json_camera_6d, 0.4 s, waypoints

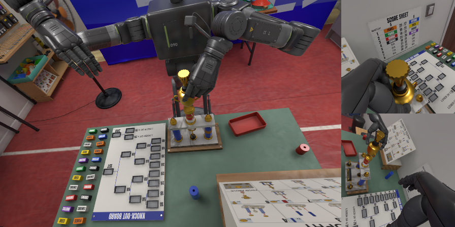R -265 -159 516, 19 57 80, 75 44 -49, 96, tips 15 -12 123, 21 106 124, 4 106 125, -13 107 122, -28 104 102. L 56 -75 545, -32 44 84, 25 -81 53, 36, tips 15 -11 124, 16 -81 126, 6 -44 74, -10 -40 66, -21 -39 59. Base. Camera 1641, -18 -58 -80
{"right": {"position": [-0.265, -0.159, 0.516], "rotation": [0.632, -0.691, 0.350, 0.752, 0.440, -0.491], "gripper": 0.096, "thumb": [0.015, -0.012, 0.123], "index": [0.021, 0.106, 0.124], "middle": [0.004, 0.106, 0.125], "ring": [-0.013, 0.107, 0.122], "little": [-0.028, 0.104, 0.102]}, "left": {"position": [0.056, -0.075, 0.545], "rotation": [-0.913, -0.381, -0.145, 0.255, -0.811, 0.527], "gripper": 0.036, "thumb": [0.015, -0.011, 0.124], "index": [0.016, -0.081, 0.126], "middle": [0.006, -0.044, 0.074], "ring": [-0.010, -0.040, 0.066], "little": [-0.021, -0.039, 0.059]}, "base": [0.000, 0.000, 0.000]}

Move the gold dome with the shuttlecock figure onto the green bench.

{"right": {"position": [-0.265, -0.159, 0.516], "rotation": [0.633, -0.691, 0.350, 0.752, 0.439, -0.491], "gripper": 0.096, "thumb": [0.015, -0.012, 0.123], "index": [0.021, 0.106, 0.124], "middle": [0.004, 0.106, 0.125], "ring": [-0.013, 0.107, 0.122], "little": [-0.028, 0.104, 0.102]}, "left": {"position": [0.056, -0.075, 0.545], "rotation": [-0.913, -0.381, -0.145, 0.255, -0.811, 0.527], "gripper": 0.019, "thumb": [0.016, -0.037, 0.120], "index": [0.017, -0.056, 0.120], "middle": [0.006, -0.044, 0.069], "ring": [-0.010, -0.040, 0.061], "little": [-0.020, -0.039, 0.055]}, "base": [0.000, 0.000, 0.000]}
